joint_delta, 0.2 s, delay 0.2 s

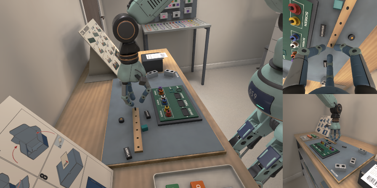R joints -5 42 77 -1 54 14, 585 57 68, -1 0 -100, 99 -15 -1, 27, tips 0 -21 146, 19 11 146, -19 11 146. Torso joints 289. Base. Camera 567 591 417, -1 -85 -52, -99 7 -9

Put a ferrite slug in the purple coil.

R498508492499497509501t500499500i501500500m499500500 B500500500
